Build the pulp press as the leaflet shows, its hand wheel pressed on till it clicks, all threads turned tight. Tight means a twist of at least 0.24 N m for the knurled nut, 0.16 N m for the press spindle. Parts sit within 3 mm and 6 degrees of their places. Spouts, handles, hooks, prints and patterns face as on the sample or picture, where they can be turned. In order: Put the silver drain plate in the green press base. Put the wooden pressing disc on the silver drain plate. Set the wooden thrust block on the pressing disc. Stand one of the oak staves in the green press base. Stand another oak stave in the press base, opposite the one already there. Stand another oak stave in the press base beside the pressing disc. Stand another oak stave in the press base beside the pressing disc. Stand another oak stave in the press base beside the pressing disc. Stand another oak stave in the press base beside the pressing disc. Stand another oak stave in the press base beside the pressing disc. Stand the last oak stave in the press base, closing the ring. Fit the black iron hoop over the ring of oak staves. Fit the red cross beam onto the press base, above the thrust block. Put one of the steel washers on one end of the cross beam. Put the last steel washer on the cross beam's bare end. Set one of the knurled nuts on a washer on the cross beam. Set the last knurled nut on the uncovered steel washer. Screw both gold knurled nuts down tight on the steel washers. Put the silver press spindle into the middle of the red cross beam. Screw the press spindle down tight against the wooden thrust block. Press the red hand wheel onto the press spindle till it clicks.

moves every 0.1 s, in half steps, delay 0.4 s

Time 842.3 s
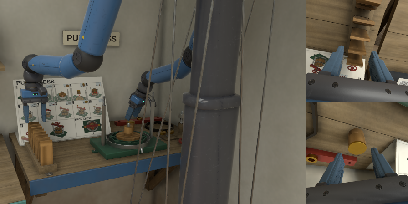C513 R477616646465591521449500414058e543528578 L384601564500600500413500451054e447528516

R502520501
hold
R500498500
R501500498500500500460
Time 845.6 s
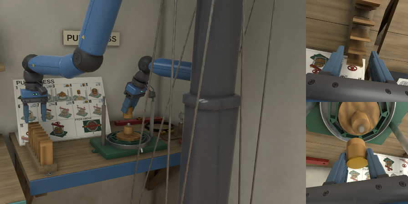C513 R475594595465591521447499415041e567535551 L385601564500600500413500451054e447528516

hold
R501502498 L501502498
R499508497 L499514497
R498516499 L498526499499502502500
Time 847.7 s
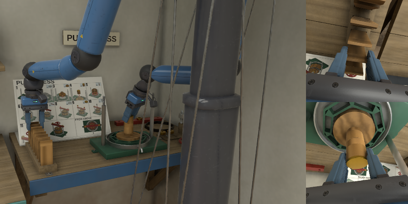C513 R476602590465591521449500414041e571534550 L384608564500600500413500451041e445528517

hold
hold
R500502500500500500513
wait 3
R500498500
hold
R500488500 L500488500
R500468500 L500468500
R501452503 L506458502500502500500
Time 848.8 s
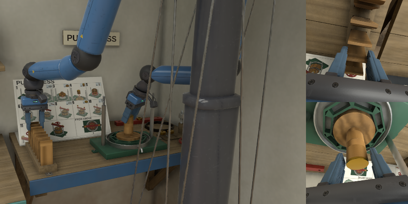C513 R476602590465591521449500414054e571534550 L384608564500600500413500451041e445528517

R506448507499500497500 L517462505500506500500
R521452528496500494500 L542470518500516500500
R540460560492498488500 L573478533500528500500
R558470585492500484500 L597482543500536500500
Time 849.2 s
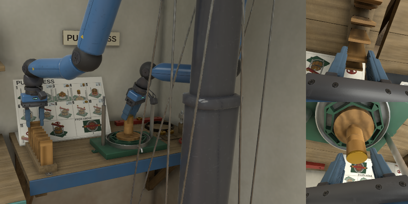C513 R476598590465591521449500414054e571534550 L384604564500600500413500451041e446528516

R568482596490502483500 L611486551501542498500
R576492599490502483500 L616488555503544499500
R580496599490502483500 L614488554503544499500
R585498597491500481500 L615488552501544498500
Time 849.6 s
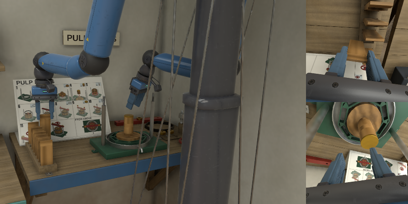C513 R483588599471594517450500413054e570534549 L396598569499600500406499465041e452530514

R586500595491500481500 L616488553501544498500
R587500593491500481500 L616488555503546499500
R586502590491500481500 L616488555503546499500
R576502577494500484500 L616490555501544498500
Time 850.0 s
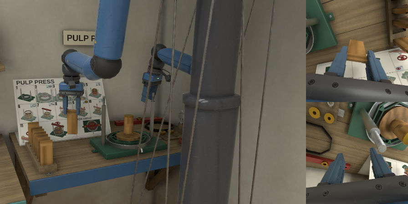C513 R499586620483598509449499414054e563535554 L421595581499600501400499498041e462532512

R557500556496500490500 L616490553501544498500
R534500532497500492500 L620490546500548500500
R514500513 L621490531500554500500
L618496513500556500500
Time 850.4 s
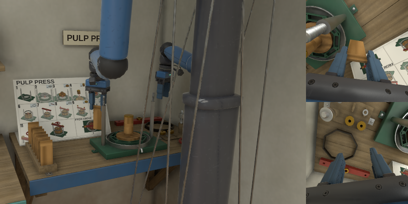C513 R518586640495600502449499414054e557533566 L446592592500600502405499532041e467533513

L612508491500558500500
L592514478498550499500
R500500500 L561518478498536499500
L532516485498522499500
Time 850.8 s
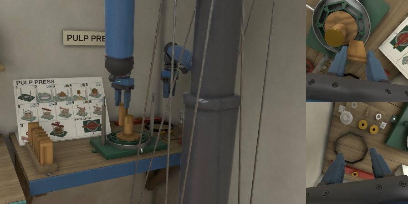C513 R524586646500600500449499414054e556532573 L473590601500600501424499565041e472531520

L512508492
hold
hold
hold
